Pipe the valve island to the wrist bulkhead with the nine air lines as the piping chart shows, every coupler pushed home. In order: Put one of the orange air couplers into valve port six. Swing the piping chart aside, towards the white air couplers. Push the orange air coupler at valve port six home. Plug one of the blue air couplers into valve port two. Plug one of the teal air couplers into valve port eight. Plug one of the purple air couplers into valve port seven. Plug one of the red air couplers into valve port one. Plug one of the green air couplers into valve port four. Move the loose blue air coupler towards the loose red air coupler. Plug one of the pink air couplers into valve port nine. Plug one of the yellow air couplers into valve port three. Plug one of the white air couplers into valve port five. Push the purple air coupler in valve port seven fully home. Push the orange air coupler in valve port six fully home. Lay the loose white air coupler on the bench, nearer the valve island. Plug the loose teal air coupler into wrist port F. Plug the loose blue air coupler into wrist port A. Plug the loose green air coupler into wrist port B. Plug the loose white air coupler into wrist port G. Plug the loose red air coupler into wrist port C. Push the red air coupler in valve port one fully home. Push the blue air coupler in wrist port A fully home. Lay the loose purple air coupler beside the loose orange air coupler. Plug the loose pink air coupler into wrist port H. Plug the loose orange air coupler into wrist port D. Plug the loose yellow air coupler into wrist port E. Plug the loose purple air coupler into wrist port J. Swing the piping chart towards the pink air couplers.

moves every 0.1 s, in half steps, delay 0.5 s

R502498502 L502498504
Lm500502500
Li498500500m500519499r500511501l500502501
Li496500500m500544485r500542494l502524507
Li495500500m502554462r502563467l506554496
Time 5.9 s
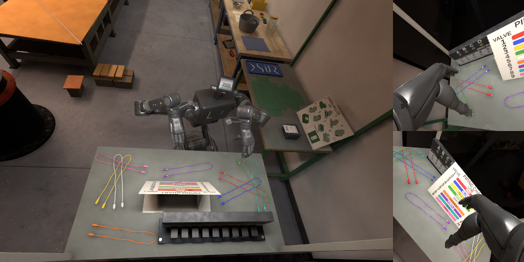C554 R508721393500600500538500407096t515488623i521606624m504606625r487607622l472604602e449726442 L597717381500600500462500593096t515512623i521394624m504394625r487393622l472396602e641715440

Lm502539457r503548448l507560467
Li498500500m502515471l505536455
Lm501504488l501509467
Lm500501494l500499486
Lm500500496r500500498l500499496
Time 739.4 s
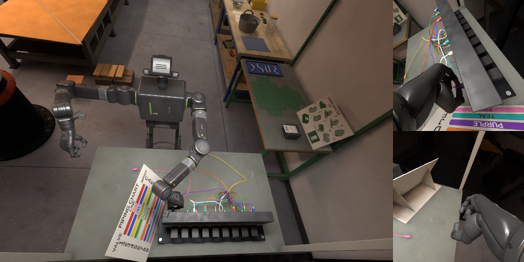C554 R390725359536593495487500401014t517526606i517568608m507543574r490540566l478539560e341711450 L510766304480596480404477485003t517466606i518443608m507454562r490457556l478458551e540720374

Lt503487493i503513492
L504498498t503485492i503515491
L504498496i503515490
L502498492500498500500
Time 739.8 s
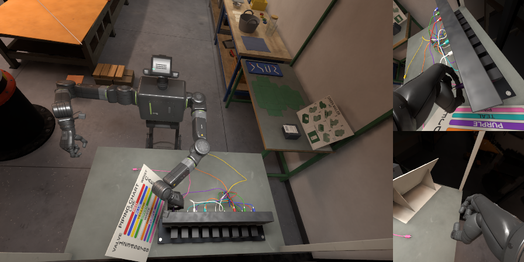C554 R390725359536593495487500401014t517526606i517568608m507543574r490540566l478539560e341711450 L510766304480596480404477485002t518466606i520443608m507454562r490457556l478458551e540720374

L503496488500492500500
L501496486500488500500
L499496486500488500500
L499496484500490500500
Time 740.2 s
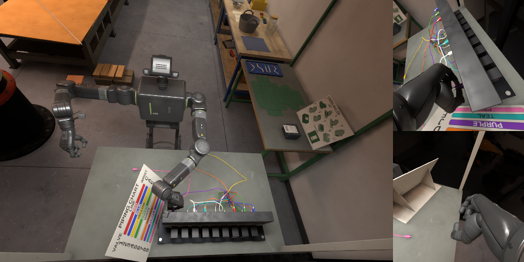C554 R390725359536593495487500401014t517526606i517568608m507543574r490540566l478539560e341711450 L510766304480596480404477485002t517466606i519444608m507454562r490457556l478458551e540719374

L501494484
L505496486
L505498486498498502500
Lt507485492
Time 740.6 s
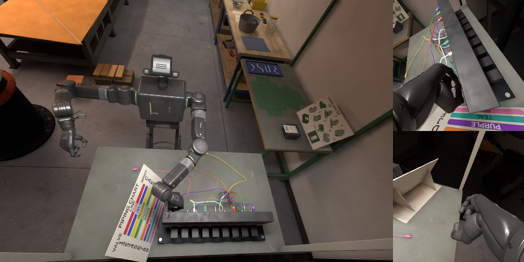C554 R390724359536593495487499401014t517526606i517568608m507543574r490540566l478539560e341711450 L510766303481596480404477481002t516466606i519444608m507454562r490457556l478458551e536719374

L503500488
L503500488
L503498488
hold
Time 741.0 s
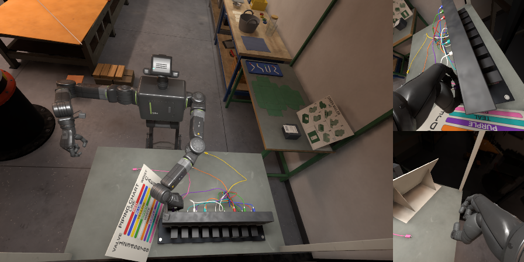C554 R390724360536593495487499401014t517526606i517568608m507543574r490540566l478539560e341711450 L510766302482596479405477477002t514465606i519443608m507454562r490457556l478458551e533718374

hold
L503496488
L505496486
Lt509485492
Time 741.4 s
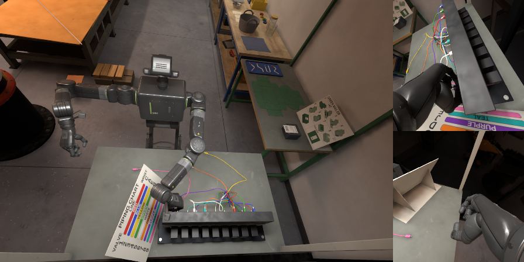C554 R390724360536593495487499401014t517526606i517568608m507543574r490540566l478539560e341711450 L510766302482596478406477476002t514465606i519443608m507454562r490457556l478458551e533718374

L505496484t505485492
Le484484497
L505496486
L505496488
hold
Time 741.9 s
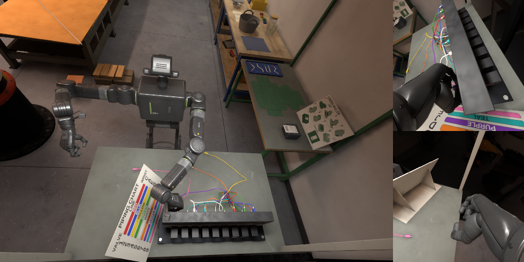C554 R390724360536593495487499401014t517526606i517568608m507543574r490540566l478539560e341711450 L510766301482596478406477476002t514465606i519443608m507454562r490457556l478458551e533718374

hold
L504498498500506500500
L504498506500510500500
L504498506500506500500
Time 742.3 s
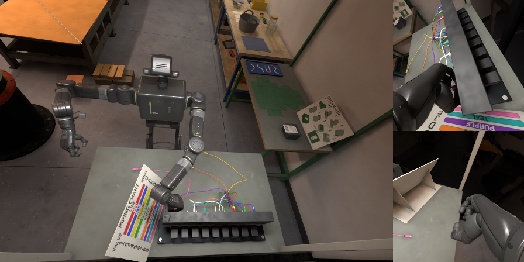C554 R390724360536593495487499401014t517526606i517568608m507543574r490540566l478539560e341711450 L510766301482596478406477476001t513465606i519443608m507454562r490457556l478458551e532716374

L502496502500498500500
L502494498500494500500
L504494494500494500500
L504496492
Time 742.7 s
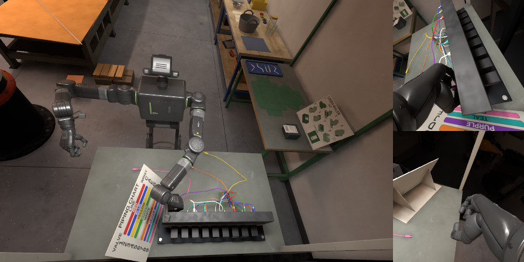C554 R390724360536593495487499401014t517526606i517568608m507543574r490540566l478539560e341711450 L510766301482596478405477477001t513465606i519443608m507454562r490457556l478458551e533716374

L506496490500498500500
hold
L506496490
hold
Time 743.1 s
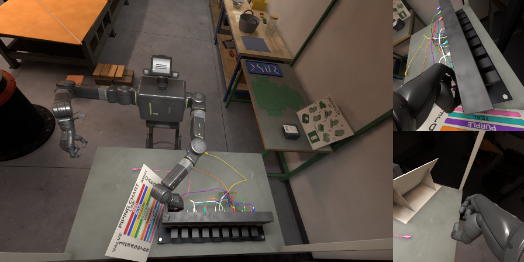C554 R390725359536593495487500401014t517526606i517568608m507543574r490540566l478539560e341711450 L510766301482596479405477478001t514465606i520443608m507454562r490457556l478458551e534717374

L504496490
hold
L502496490
Lt508485492
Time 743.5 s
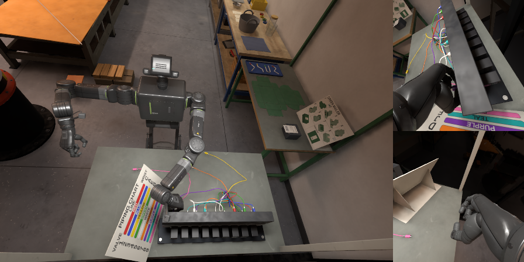C554 R390724360536593495487499401014t517526606i517568608m507543574r490540566l478539560e341711450 L510766301482596479406477476001t513465606i519443608m507454562r490457556l478458551e532716374

L500496490e488486499
Le490482500
hold
L504496490
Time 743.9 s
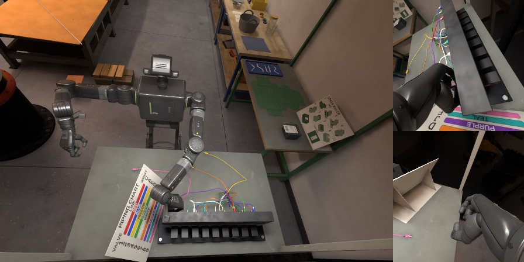C554 R390724360536593495487499401014t517526606i517568608m507543574r490540566l478539560e341711450 L510766301482596479406477476001t513465606i519443608m507454562r490457556l478458551e532716374

hold
L506496490
hold
hold
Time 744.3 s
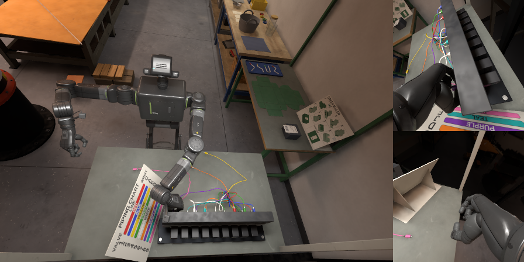C554 R390724360536593495487499401014t517526606i517568608m507543574r490540566l478539560e341711450 L510766301482596479406477476001t513465606i519443608m507454562r490457556l478458551e531715374

L504496490
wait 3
L505494488
L505494486
Lt506486492
L505494486
hold
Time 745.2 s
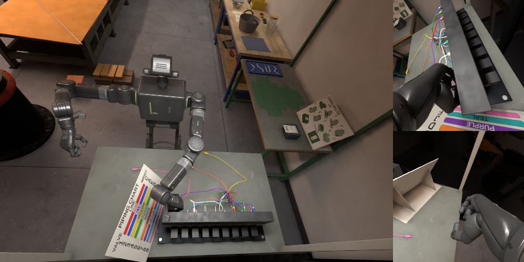C554 R390724360536593495487499401014t517526606i517568608m507543574r490540566l478539560e341711450 L510766301482596479406477476001t513465606i519443608m507454562r490457556l478458551e532715374

hold
hold
hold
L504496496
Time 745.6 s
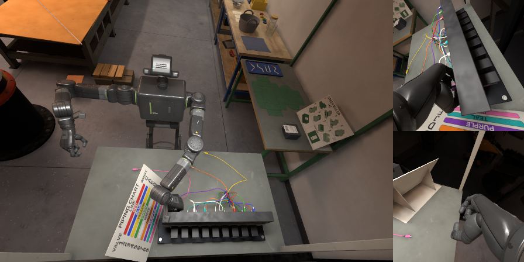C554 R390724360536593495487499401014t517526606i517568608m507543574r490540566l478539560e341711450 L510766300482596479406477476001t513465606i519443609m507454562r490457556l478458551e531714374

L504498502
L504498506
L504498506
hold
L502498504
hold
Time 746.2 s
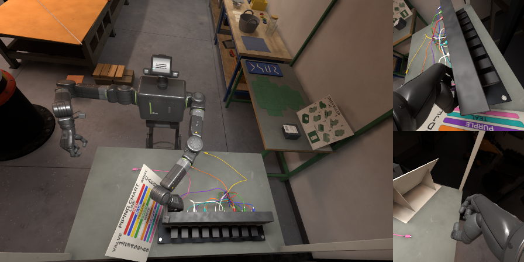C554 R390724360536593495487499401014t517526606i517568608m507543574r490540566l478539560e341711450 L510766300482596479406477476001t513465606i519443609m507454562r490457556l478458551e531714374

hold
hold
L504498506500504500500
L504498510500508500500
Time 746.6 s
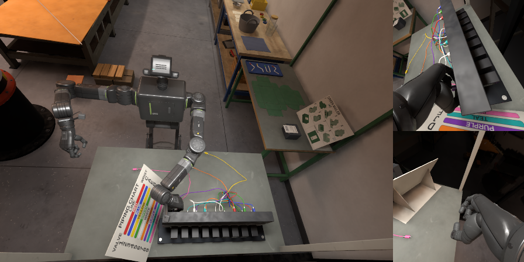C554 R390725359536593495487500401014t517526606i517568608m507543574r490540566l478539560e341711450 L510766300482596478406477477002t514465606i520443608m507454562r490457556l478458551e533715373

L504498510500508500500
hold
hold
hold
hold
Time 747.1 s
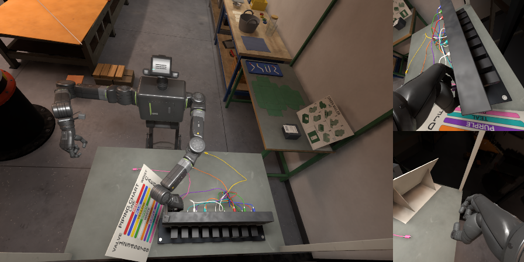C554 R390725359536593495487500401014t517526606i517568608m507543574r490540566l478539560e341711450 L510766300482596479405477477002t515465606i520443608m507454562r490457556l478458551e534715373

hold
hold
hold
L504498508t503485491
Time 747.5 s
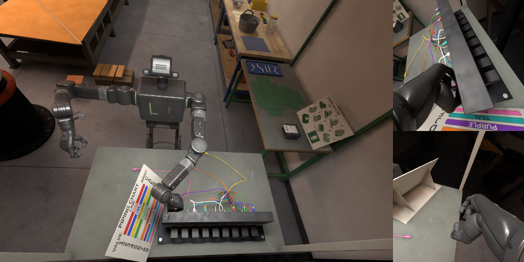C554 R390725359536593495487500401014t517526606i517568608m507543574r490540566l478539560e341711450 L510766301481596479405477481002t516466606i520444608m507454562r490457556l478458551e536715374

L503498518
L503498526
L499496530t502489494i501512493
L499496532t502494497i501508496
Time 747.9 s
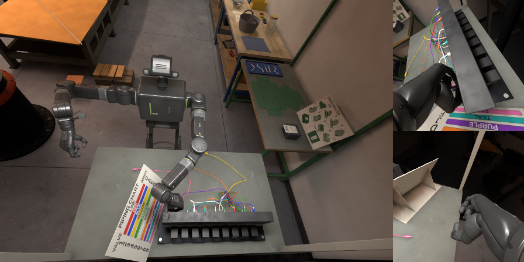C554 R390725359536593495487500401014t517526606i517568608m507543574r490540566l478539560e341711450 L510766302481596479405477481002t515465606i520444608m507454562r490457556l478458551e536715374

L499498530i499507496e526500503
L501498522
hold
hold
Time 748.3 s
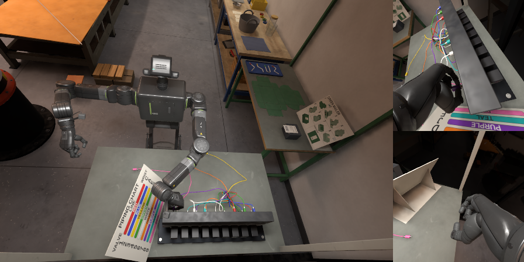C554 R390725359536593495487500401014t517526606i517568608m507543574r490540566l478539560e341711450 L511766304481596479405477481002t515465606i520443608m507454562r490457556l478458551e540716374

hold
hold
hold
hold
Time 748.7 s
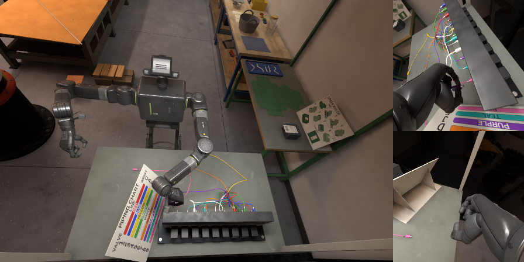C554 R390725359536593495487500401014t517526606i517568608m507543574r490540566l478539560e341711450 L510766309481596479405477481002t515465606i520443608m507454562r490457556l478458551e545717374

hold
hold
hold
hold
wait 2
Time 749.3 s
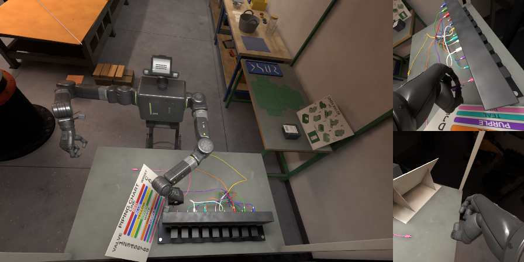C554 R390725359536593495487500401014t517526606i517568608m507543574r490540566l478539560e341711450 L510766309481596479405477481002t515466606i519443608m507454562r490457556l478458551e545717374

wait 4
L502476502498510498500
L502456508496520496500t501494497
L501458526494532494500e546466508
L502484552494538492500e560474511
L501510570494540492500t501493496i501509495e569490517
L500526582494540492500t502491495i501510494
L498534586492542494500t502490494i501512493
L498538590492542494500t502488493i502513492
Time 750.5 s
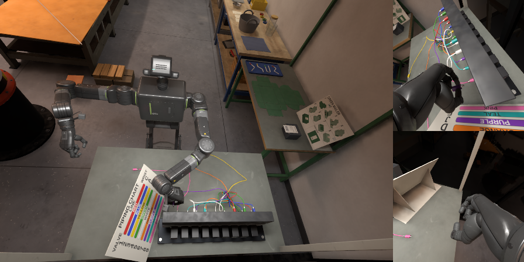C554 R390725359536593495487500401014t517526606i517568608m507543574r490540566l478539560e341711450 L510762310481596479403478487002t515466606i519443608m507454562r490457556l478458551e547715374

L498540590492542496500t503487492i503515490
L498540590492540496500t503485491i503516489e549516524
L498540588490540496500e541512522
L498542586490542496500i503516490
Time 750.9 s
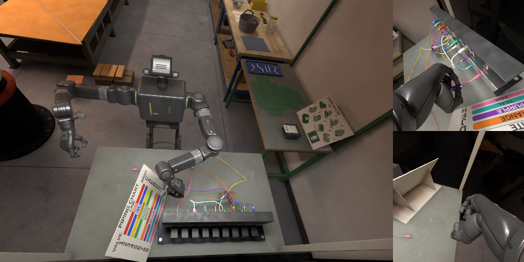C554 R390725359536593495487500401014t517526606i517568608m507543574r490540566l478539560e341711450 L510763321481596480402484513002t514465606i519443608m507454562r490457556l478458551e559712377

L499550580490542498500
L499556572490540500500
L500572556490540500500
L500586538492538500500
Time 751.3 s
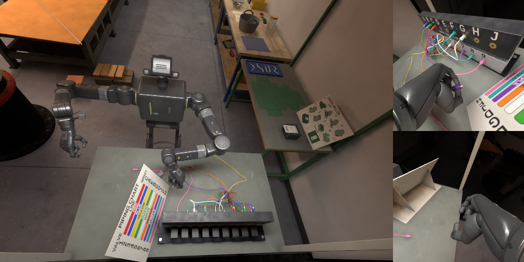C554 R390725359536593495487500401014t517526606i517568608m507543574r490540566l478539560e341711450 L509771339479596479410489541002t514465606i519443608m507454562r490457556l478458551e571717382

L501586520494530500500t502490494i503513492
L502576508494522500500t502489494
L500556500496512502500t502487493i503515491
L502540498t503486492i504516490
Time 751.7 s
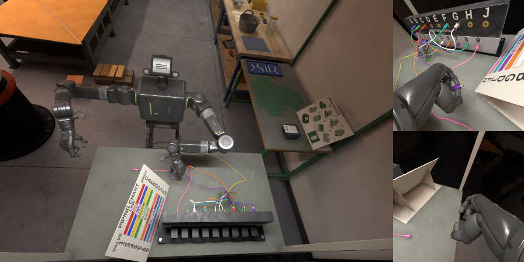C554 R390725359536593495487500401014t517526606i517568608m507543574r490540566l478539560e341711450 L508780354475594478424495565001t514465606i518443608m507454562r490457556l478458551e578721387

L502524500i504516489
L502518500500500500500t502490494i503513492
L502508500t502495497i502509495
hold
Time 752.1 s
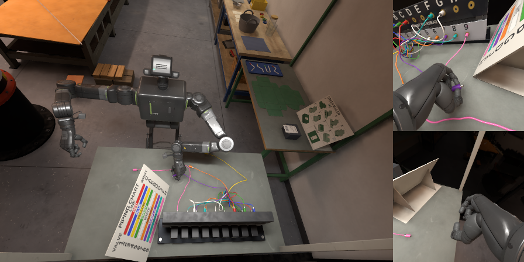C554 R390724359536593495487500401014t517526606i517568608m507543574r490540566l478539560e341711450 L508796360471594480440499580002t514465606i518443608m507454562r490457556l478458551e582730392

hold
Li501508495
hold
L502500498
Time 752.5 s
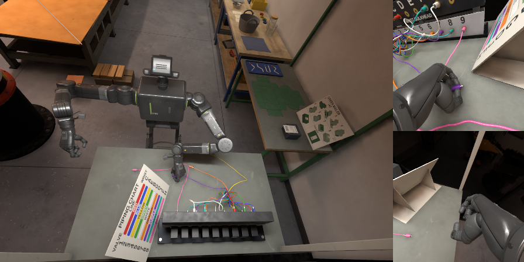C554 R390725359536593495487500401014t517526606i517568608m507543574r490540566l478539560e341711450 L508803360470593480442499581001t513465606i518443608m507454562r490457556l478458551e582733393

hold
hold
hold
Lt501497499i501505498
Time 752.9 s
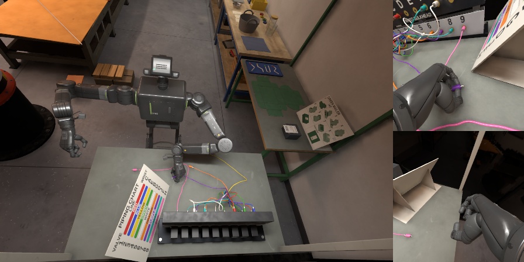C554 R390725359536593495487500401014t517526606i517568608m507543574r490540566l478539560e341711450 L508803360470593480442499581002t514465606i519443608m507454562r490457556l478458551e582734393

Lt500500501i500501500
Lt500501500i500499500
Lt500502500i500498500
Lt500502499i500498499
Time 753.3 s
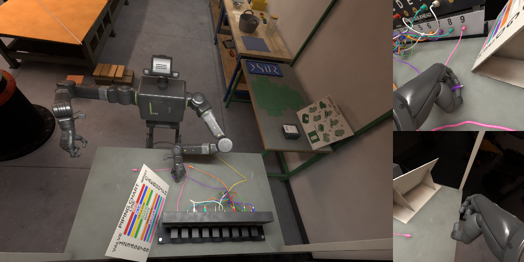C554 R390724359536593495487500401014t517526606i517568608m507543574r490540566l478539560e341711450 L508803359470593480442499581002t514465606i518443608m507454562r490457556l478458551e582734393

Lt500503499i500498499
Lt501508500i499491499m500501504r500502503l500502503
Lt502505501i499492500m500501506r500503504l500501503
Lt502503501i499495500m500500506r500502506l501502506
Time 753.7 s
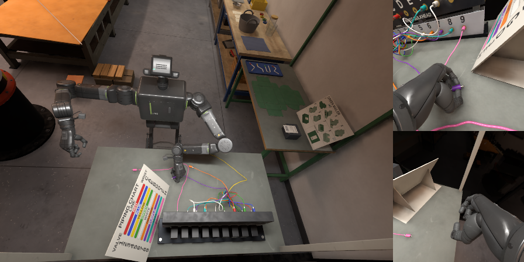C554 R390725359536593495487500401014t517526606i517568608m507543574r490540566l478539560e341711450 L508803359470593480442499581004t514467606i518441609m507454562r490457556l478458551e582734393

Lt502500500m500500506l501500503
Lm500501505l500500503
Lm500501504r500500502l500500502
L502496500r500500502
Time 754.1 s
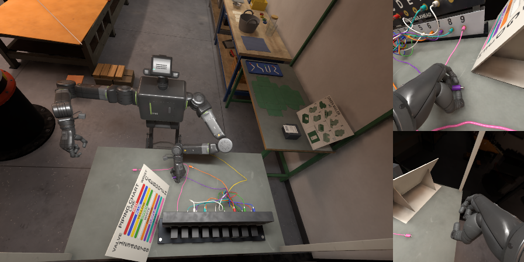C554 R390725359536593495487500401014t517526606i517568608m507543574r490540566l478539560e341711450 L508803359470593480442499581013t514473606i518435608m507455565r490459558l478459552e582734393

L502488500r500500502e498488496
L508472502r500500502l500500501e506480498
L518454511e520468505
L529448519500500498500
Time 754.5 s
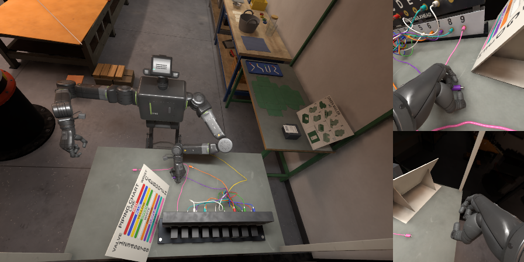C554 R390725359536593495487500401014t517526606i517568608m507543574r490540566l478539560e341711450 L508803359470593480442499581015t517474606i517432608m507456572r490460563l478460557e582734393

L537452524l501501501
L533470521500500500500
hold
L506496504
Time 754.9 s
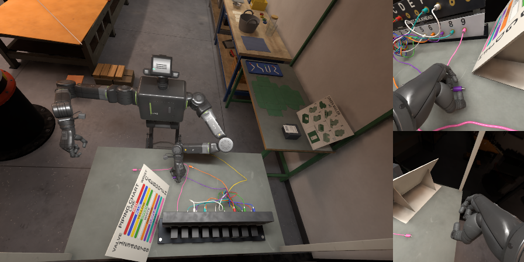C554 R390725359536593495487500401014t517526606i517568608m507543574r490540566l478539560e341711450 L509800360470593479442500581015t517474606i517432608m507456574r490460565l478460559e582732392

hold
hold
L502480500500508500500
L504458498500518500500
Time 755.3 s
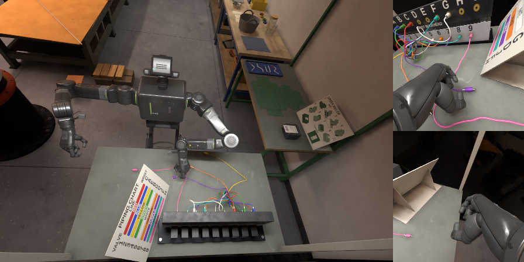C554 R390724359536593495487499401014t517526606i517568608m507543574r490540566l478539560e341711450 L515792364471593479442500581015t517474606i517432608m507456574r490460566l479461560e589726396

L512440497500526500500e539446530
L520446495500530500500
L524488493500532500500
L522536495500530500500
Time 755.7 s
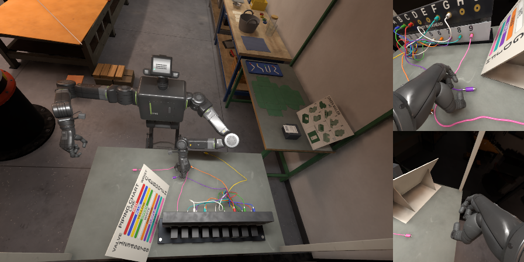C554 R390725359536593495487500401014t517526606i517568608m507543574r490540566l478539560e341711450 L515792364471593479442500582015t517474606i517432608m507456574r490460566l479461560e590726397

L516558497500524500500
L508552498500518500500
L504530498
hold
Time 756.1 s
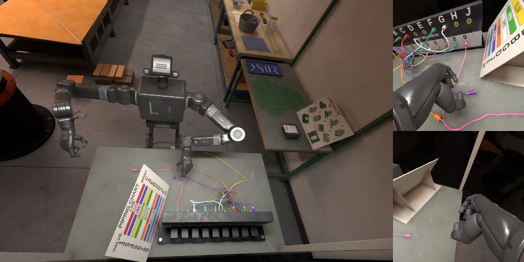C554 R390724359536593495487500401014t517526606i517568608m507543574r490540566l478539560e341710450 L517782363468593485458500591015t517474606i517432608m507456574r490460566l479461560e596718402

hold
hold
L488510497500500502500e489502484
L472522493500502502500
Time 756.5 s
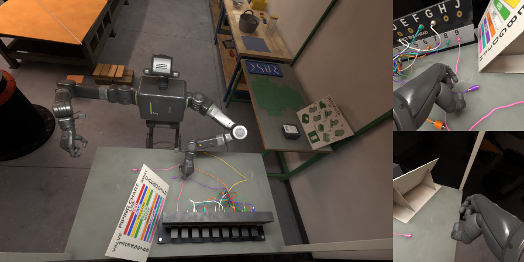C554 R390724359536593495487500401014t517526606i517568608m507543574r490540566l478539560e341711450 L519791363466594490472500596015t517474606i517432608m507456574r490460566l479461560e601720409

L462532490
L460536490
L472536493
L488532497
L500524500
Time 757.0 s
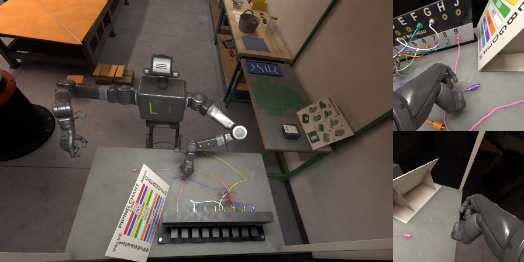C554 R390724359536593495487499401014t517526606i517568608m507543574r490540566l478539560e341711450 L519793363466593490472500596015t517474606i517432608m507456574r490460566l479461560e600720408

L502516502500502502500
hold
L502502500
hold
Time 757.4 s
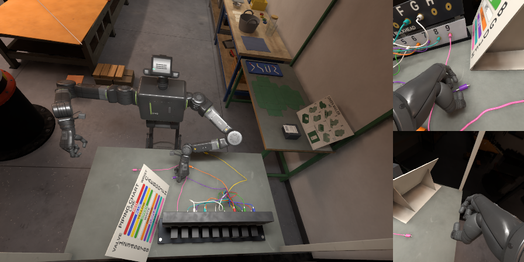C554 R390725359536593495487500401014t517526606i517568608m507543574r490540566l478539560e341711450 L511800361465593491473500596015t517474606i517432608m507456574r490460566l479461560e594726401

hold
hold
hold
L502500500
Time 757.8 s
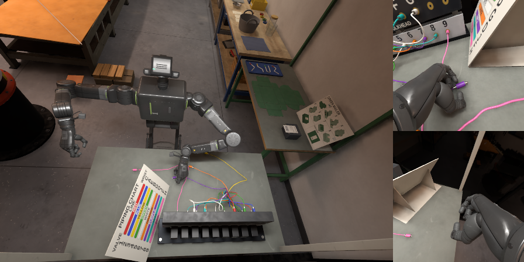C554 R390724359536593495487500401014t517526606i517568608m507543574r490540566l478539560e341711450 L511803361465593491474500597015t517474606i517432608m507456574r490460566l479461560e593728402

L502502500
L502504500
hold
L502500500
hold
hold
Lt501500501
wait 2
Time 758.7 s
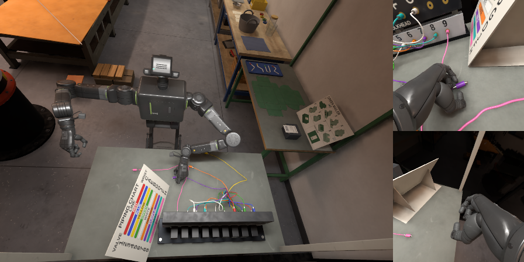C554 R390724359536593495487500401014t517526606i517568608m507543574r490540566l478539560e341711450 L511804361465593491474500597014t517474606i517432608m507456574r490460566l479461560e593729402

Li500501500
Lt500495500i501505500
hold
Li501505500
Li500505500
Li500505500
Lt500498500i501505500
Lt500497500i501505500
Lt500498498i501503498
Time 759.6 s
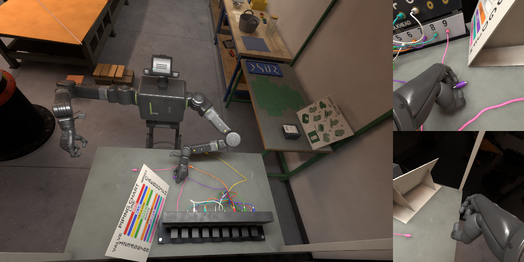C554 R390724359536593495487500401014t517526606i517568608m507543574r490540566l478539560e341711450 L511804361465593491474500597008t518470607i518437608m507456574r490460566l479461560e593729402

Lt500492495i501508494m500500498r500500498l500500498
Lt501486492i502513491m500500497r500500497
L500496500t501490496i502509495m500500497r500500497l501500497
L500492500t500495498i500505497m500500497r500500497
